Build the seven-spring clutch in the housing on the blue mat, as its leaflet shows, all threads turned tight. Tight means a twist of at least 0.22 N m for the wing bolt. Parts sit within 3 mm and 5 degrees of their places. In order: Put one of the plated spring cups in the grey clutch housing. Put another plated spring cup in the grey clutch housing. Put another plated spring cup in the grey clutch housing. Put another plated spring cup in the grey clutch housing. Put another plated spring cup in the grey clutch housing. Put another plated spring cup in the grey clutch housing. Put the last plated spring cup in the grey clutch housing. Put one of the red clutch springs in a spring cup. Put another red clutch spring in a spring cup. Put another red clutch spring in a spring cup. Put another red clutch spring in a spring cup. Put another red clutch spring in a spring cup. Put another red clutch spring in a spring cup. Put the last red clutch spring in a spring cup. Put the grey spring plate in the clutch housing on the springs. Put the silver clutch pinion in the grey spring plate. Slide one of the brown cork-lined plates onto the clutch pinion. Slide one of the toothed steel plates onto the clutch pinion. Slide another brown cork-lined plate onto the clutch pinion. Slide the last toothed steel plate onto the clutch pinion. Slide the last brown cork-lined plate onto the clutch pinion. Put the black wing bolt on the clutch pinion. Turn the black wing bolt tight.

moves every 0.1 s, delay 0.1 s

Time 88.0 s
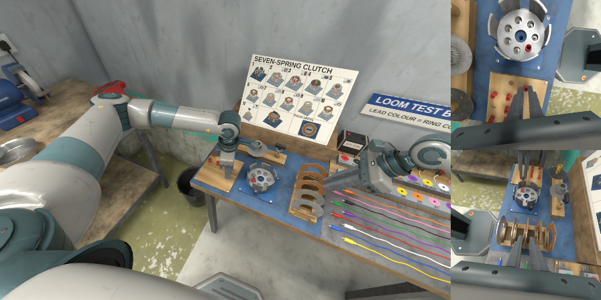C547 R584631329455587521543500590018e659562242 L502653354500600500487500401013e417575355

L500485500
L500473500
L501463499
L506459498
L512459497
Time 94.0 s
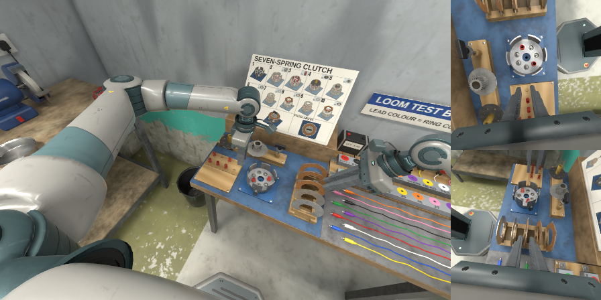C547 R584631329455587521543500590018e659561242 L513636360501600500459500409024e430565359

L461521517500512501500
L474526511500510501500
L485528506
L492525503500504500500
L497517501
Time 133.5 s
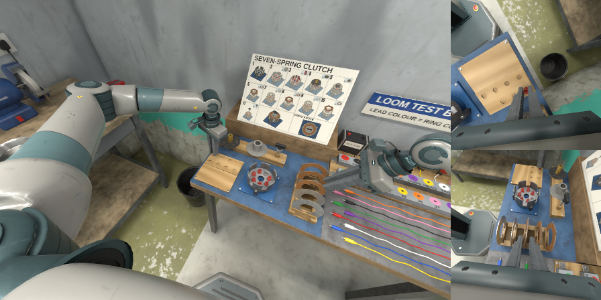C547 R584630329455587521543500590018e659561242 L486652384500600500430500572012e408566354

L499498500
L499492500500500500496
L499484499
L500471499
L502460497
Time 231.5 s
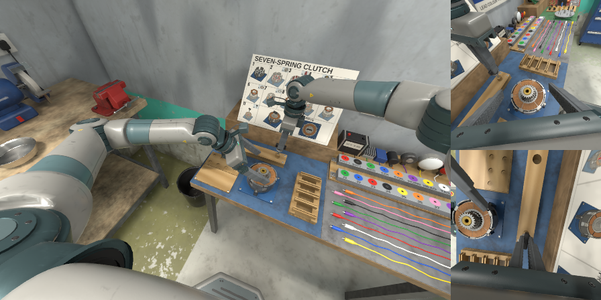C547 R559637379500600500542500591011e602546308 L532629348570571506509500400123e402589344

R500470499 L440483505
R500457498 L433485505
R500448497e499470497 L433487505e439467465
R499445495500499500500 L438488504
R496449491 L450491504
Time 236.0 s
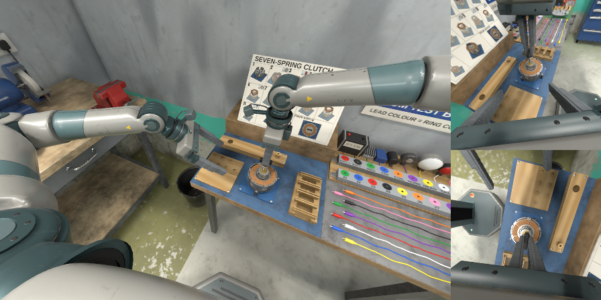C547 R535623347500600500535500594011e605530305 L497621351571571506508500400123e368572326

R500507499
R500507499
R501507499
R501507499
R501506498
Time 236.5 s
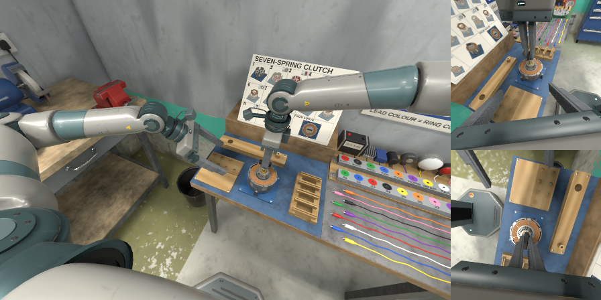C547 R535626347500600500535500594011e605532305 L498621351571571506508500400123e368572326

R500506498
R500506498
R500507499
R500507499
R501507499
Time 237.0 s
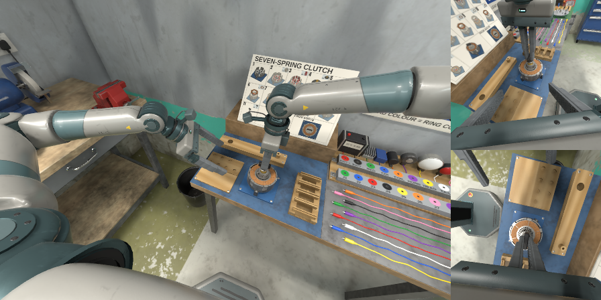C547 R535629347500600500535500594011e605533306 L497621351571571506508500400123e368572326

R501507499
R501507499
R500506499
R500499499500500500500
hold
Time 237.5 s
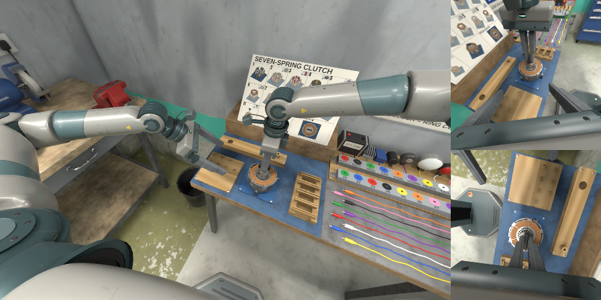C547 R535631347500600500535500594011e605535307 L497621352571571506508500400123e368572326

hold
hold
hold
R501499499500519500500
R500499499500539500500
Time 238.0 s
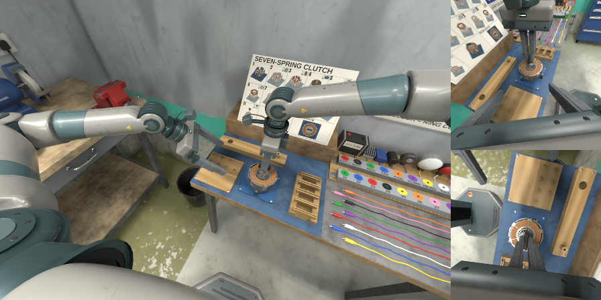C547 R535631347500600499535501593011e605535306 L497621352570571506508500400123e368572326

R500499499500556500500
R500499499500563500500e495492501
R500499499500565500500
R500499499500563500500
R501499499500547500500
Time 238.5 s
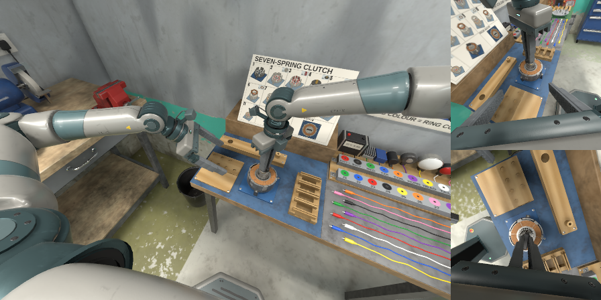C547 R535631347500600500588501548011e604533306 L497621352571571506508500400123e368572326

R501499499500529500511
hold
hold
hold
R500498499
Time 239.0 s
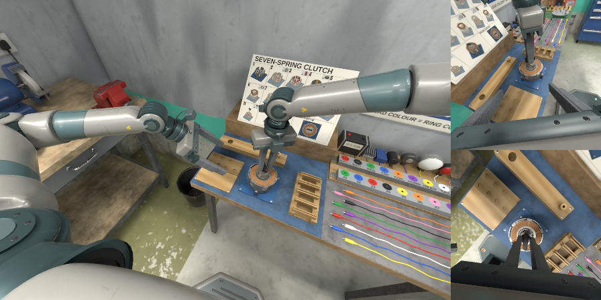C547 R535631347500600500599501516022e603531306 L498621351571571506508500400123e368572325

R499493504
R499488510
R498484515
R499484517
R506488515
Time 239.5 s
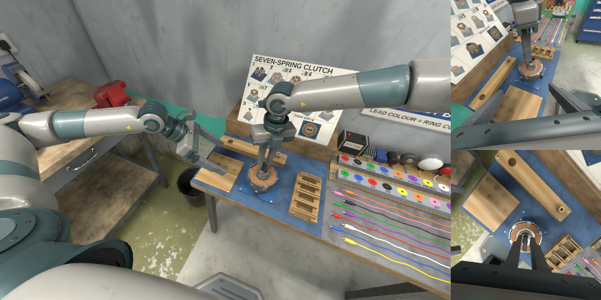C547 R535628350500600500599501516022e602530307 L498621351571571506508500400123e368572326

R515493509500500500478
R522499498
R524504487
R518510478
R510513473500499500500
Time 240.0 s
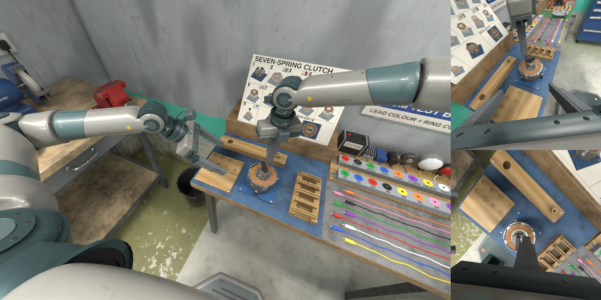C547 R541626352500600499599501516000e605530305 L498621351571571506508500400123e368572325

R500513472500494500500
R492510473500489500500e500500500
R484506477500485500500e493501504
R478502482500483500500e487500507
R474500490500483500500
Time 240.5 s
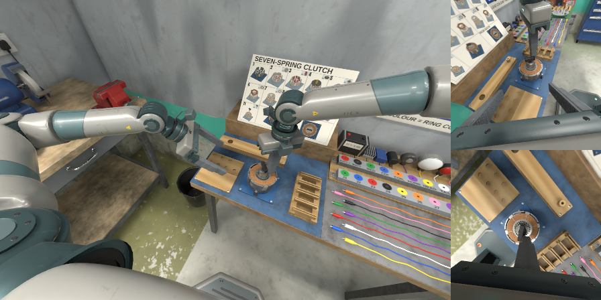C547 R539631343500600500596500526000e608530303 L497621351571571506508500400123e368572326

R472500498500482500500
R474499508500482500500
R479500516500482501500
R487499523500482501500
R495499526500482501500
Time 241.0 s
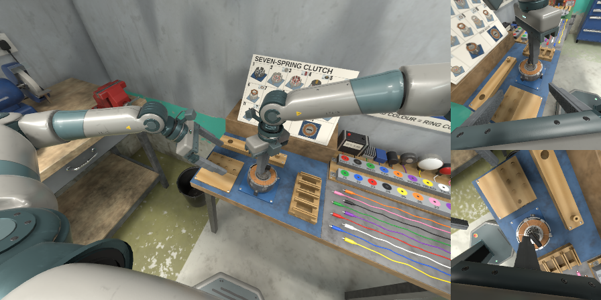C547 R530631344500600499588500548000e601532308 L497621352570571506508500400123e368572326

R506499526500482500500
R514500523500482500500
R522500517501482500500
R527500510501483500500
R529499500501483500500
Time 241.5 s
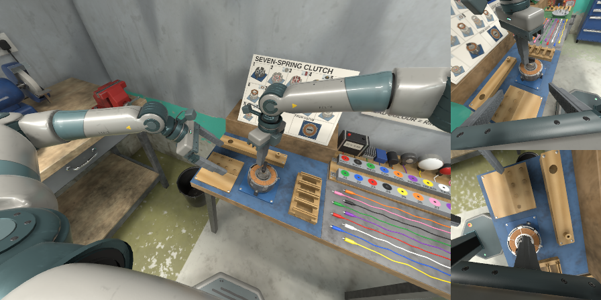C547 R533631353500600499574501567000e600535309 L498621352571571506508500400123e368572326

R527499491501482500500
R523499482500482500500
R517499475500482500500
R507499471500482500500
R498499471500482500500e505494496
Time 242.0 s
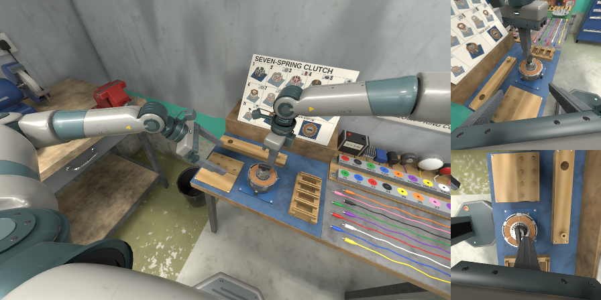C547 R542631349500600499556501583000e608536305 L498621351571571506508500400123e368572325

R488499474500482500500e497496501
R481499478499482500500
R475499486499482500500
R473500495499482500500
R473500505500482500500
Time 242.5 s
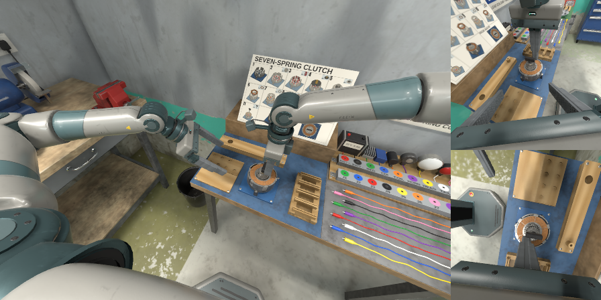C547 R536631341500600499535500594000e608534304 L497621351571571506508500400123e368572326

R476500512500483500500
R484499512500488500500
hold
R497499503500497501500
hold
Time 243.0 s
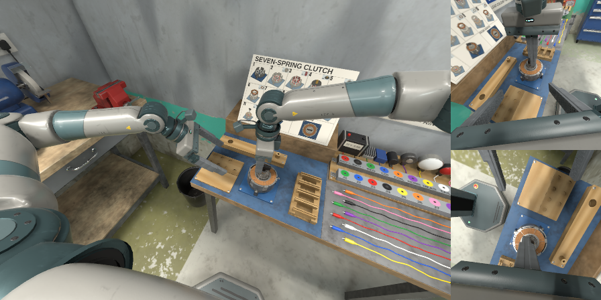C547 R529631344501600499518501598000e601536308 L498622351571571506508500400123e368572325

hold
hold
R500499509501495500500
R501499517501490500500
R505499524501485500500
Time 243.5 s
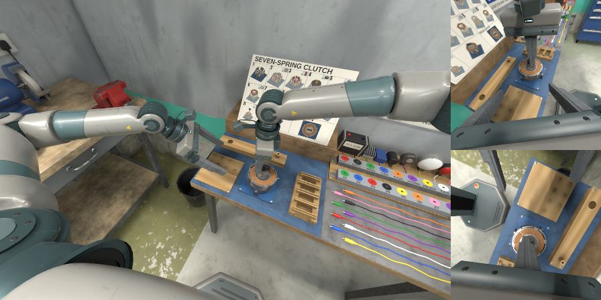C547 R529631345500600499516501599000e601536309 L498621352571571506508500400123e368572326

R511499524500483500500
R519499519500482500500
R525499512500482500500
R529499503501482500500
R530499495501482500500
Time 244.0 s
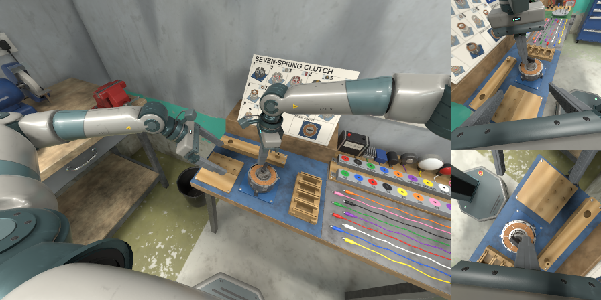C547 R534631353500600499493501600000e601539309 L498622351571571506508500400123e368572325

R526500485501482500500
R519499478500482500500
R510499473500482500500
R502499471500482500500e509495494
R492499472500482500500
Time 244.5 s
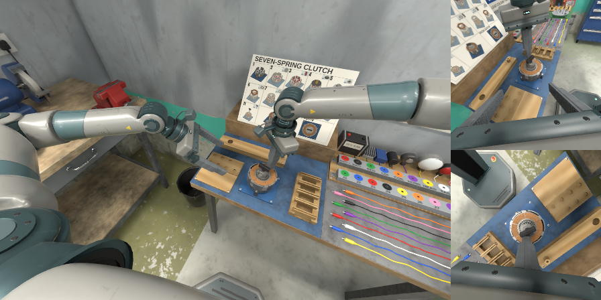C547 R542631347500600500470500595000e610539304 L498621351571571506508500400123e368572325

R484499476499483500500
R477500483499483500500
R473500491499482500500
R472499501500482500500
R475499510500482500500
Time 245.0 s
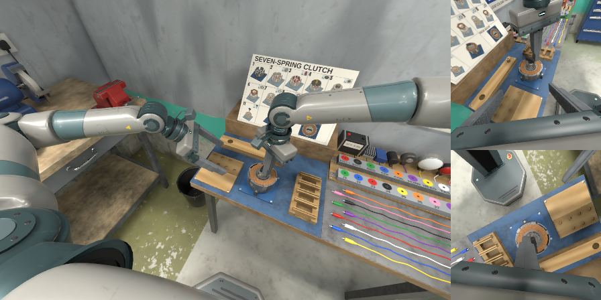C547 R535631341500600499449501586000e608537305 L497621351570571506508500400123e368572326

R481499518500482500500
R488500524500482501500
R498500527500482501500
R507499526500482500500
R516499522501482500500
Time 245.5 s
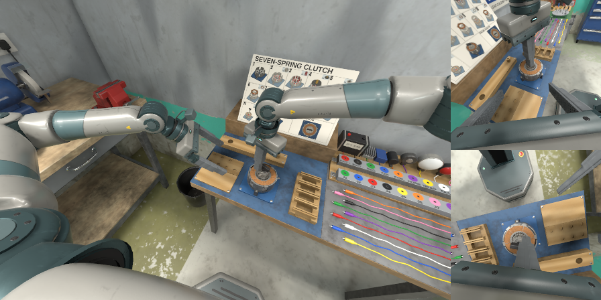C547 R529632348500600499430501571000e601539309 L498621352571571506508500400123e368572326

R523499517501482500500
R528500507501483500500
R529500498501483500500
R526499488501482500500
R523499481500482500500
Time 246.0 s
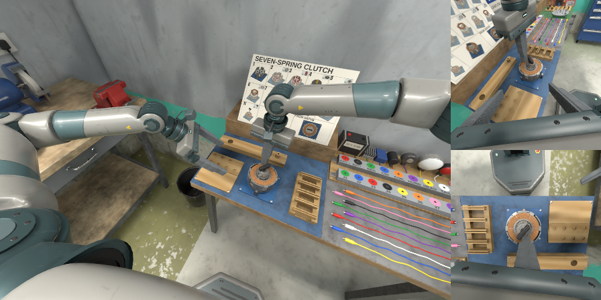C547 R537632353500600500415500553000e604541307 L498621351571571506508500400123e368572325

R514499474500482500500
R506499471500482500500e511495493
R495499471500482500500e504495497
R487499474500482500500
R479499481500482500500
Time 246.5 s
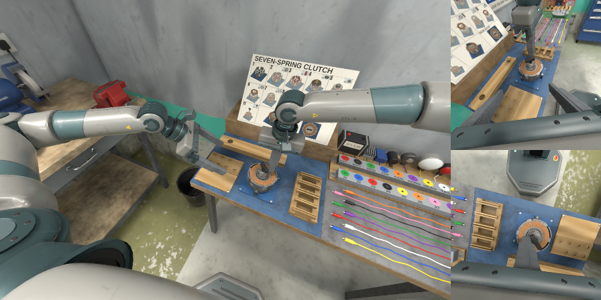C547 R541631344500600500405500532000e611540303 L497621351571571506508500400123e368571325

R475499489500482500500
R473500498499482500500
R473500506499482500500
R477499515500482500500
R485499522500482500500
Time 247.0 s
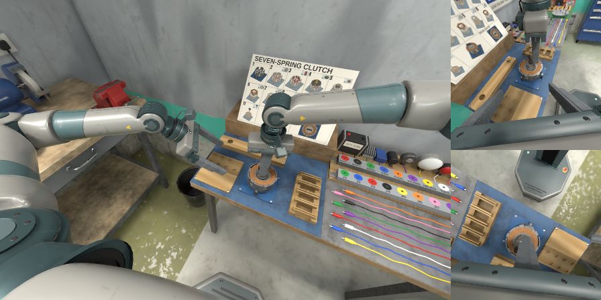C547 R532632342501600500400501508000e606540306 L497621352570571506508500400123e368572326

R495499526500483501500
R502499526501483501500
R503495518501488501500
R501491508
R500486500501497500500
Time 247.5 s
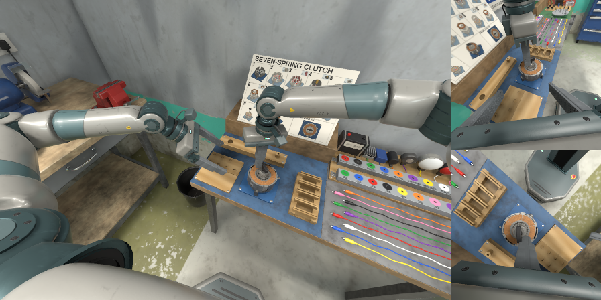C547 R530631351500600499401500487000e601542309 L498621352570571506508500400123e368572326

R502484496
R508487493
R514492490500500500528
R518496489
R517498489
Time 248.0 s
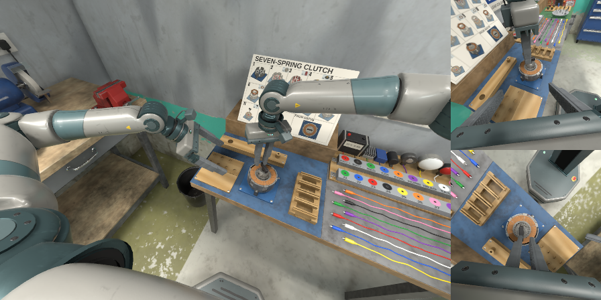C547 R532627349500600500401500486028e603539308 L498621351571571506508500400123e368572326

R512498492
hold
R503499497
hold
hold
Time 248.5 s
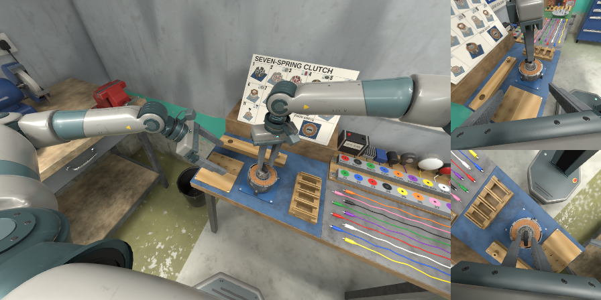C547 R535627347500600500401500486028e607539306 L497621351571571506508500400123e368572326

hold
R500504498500491500500
R500509499500484500500
R500514499500483500500e498508502
R500515499
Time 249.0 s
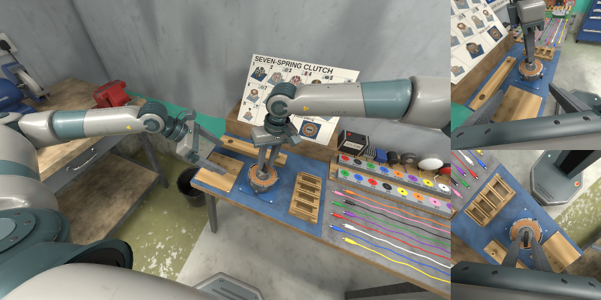C547 R535628347500600500403500477028e607540306 L497621351571571506508500400123e368572326

R500511498
R500506498500498500472
hold
hold
R501500499
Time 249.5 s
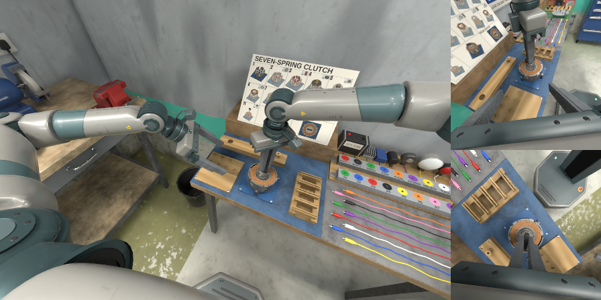C547 R535632347500600500405500470011e606541306 L498621351571571506508500400123e368572326

hold
hold
R501500499500521500500
R501500499500541500500
R501500499500559500500
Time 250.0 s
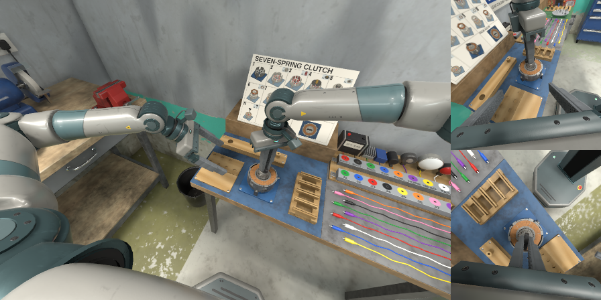C547 R535632347500600500403500478011e606541306 L498621352571571506508500400123e368572326

R501500499500566500500
R501500499500569500500e497495501
R501500499500570500500
R501500499500570500500
R501500499500570500500
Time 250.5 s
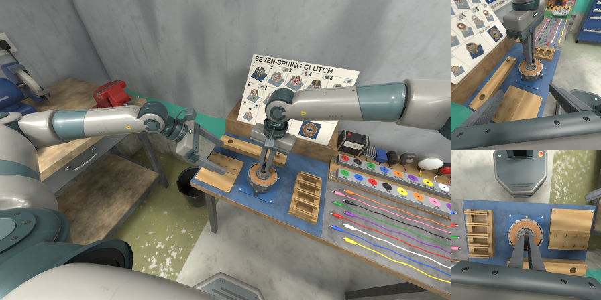C547 R535632347500600500419500559011e606540306 L498621352571571506508500400123e368572326

R501500499500570499500
R501500499500568499500
R502500499500556499500
R502500499500543499500
R502500499500532499500e497496501
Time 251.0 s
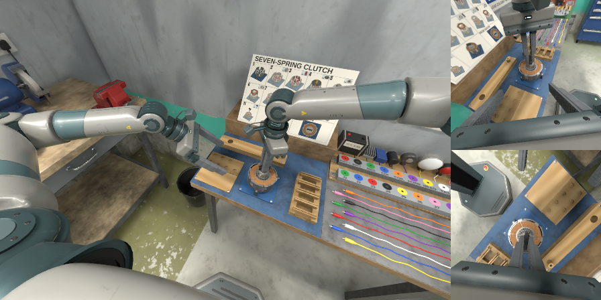C547 R535632347499600500492500600011e606539306 L498621352571571506508500400123e368572326

R502500499500526499500
R502500499500524499500
R502500499500523499500
R502500499500522499500
R502500498500523500500
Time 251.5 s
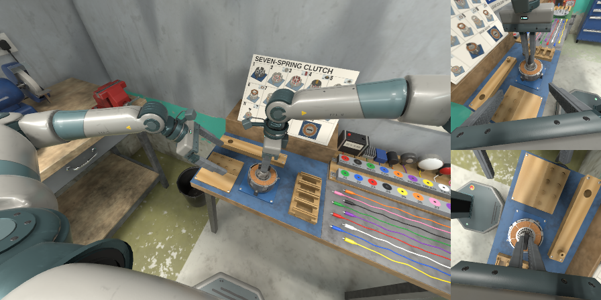C547 R535632347500600500526500597011e606537306 L498621352571571506508500400123e368572326

R502500498500524500500
R501499499500495500500
hold
hold
hold
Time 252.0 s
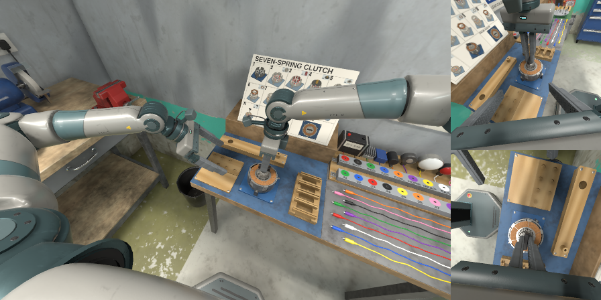C547 R535632347500600500535500594011e606537306 L498621351571571506508500400123e368572326

hold
R501499499500497500517
hold
hold
hold
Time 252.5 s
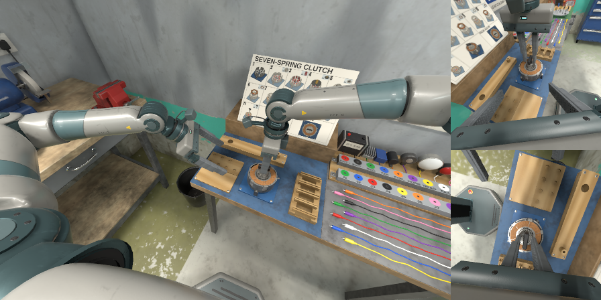C547 R535632347500600500531500595028e606538306 L498621351570571506508500400123e368572326

hold
hold
R500496498
R500490498
R501480498
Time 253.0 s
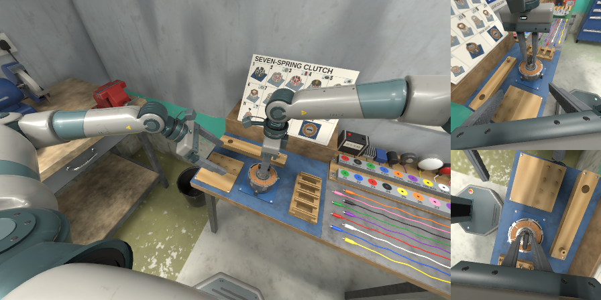C547 R535632347500600500530500595028e605538306 L498621351571571506508500400123e368572326

R502470498
R505464496
R509463494
R514466490e513478488
R521470485
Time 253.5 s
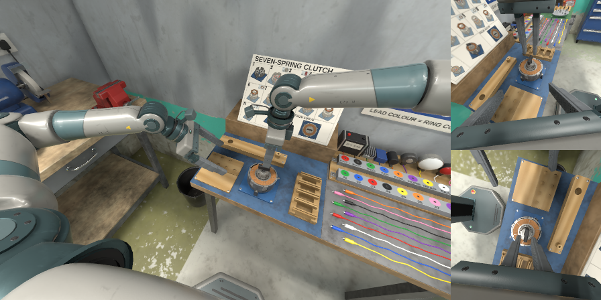C547 R537621346500600500530500595028e607532304 L498621351571571506508500400123e368572326

R528474481
R535477476
R536481475
R532484478
R523489484
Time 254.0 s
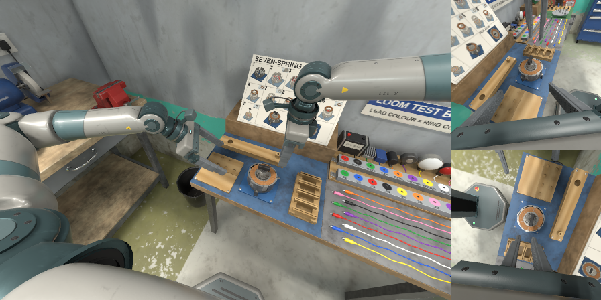C547 R548612339499600500530500595028e617525296 L498621351571571506508500400123e368572326

R513493490
hold
hold
hold
hold
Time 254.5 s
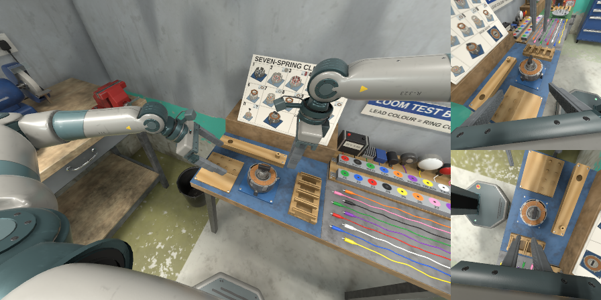C547 R552610336500600500530500595028e622524292 L497622352571571506508500400123e368572326

hold
hold
hold
hold
hold
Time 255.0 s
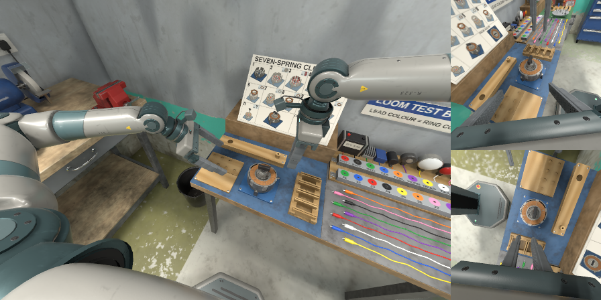C547 R552610336500600500530500595028e622524292 L497622352571571506508500400123e368572326

hold
hold
hold
hold
hold
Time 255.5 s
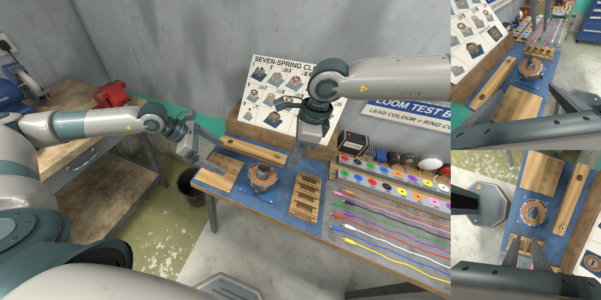C547 R552610336500600500530500595028e622524292 L497622352571571506508500400123e368572326

hold
hold
hold
hold
hold
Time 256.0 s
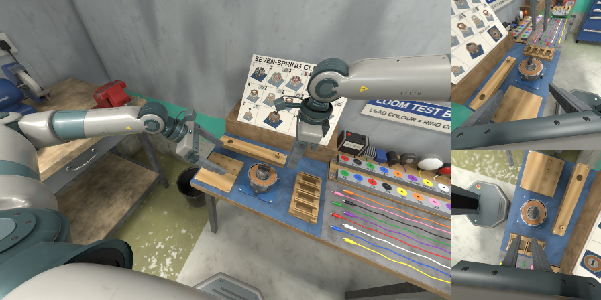C547 R552610336500600500530500595028e622524292 L497622352571571506508500400123e368572326

done
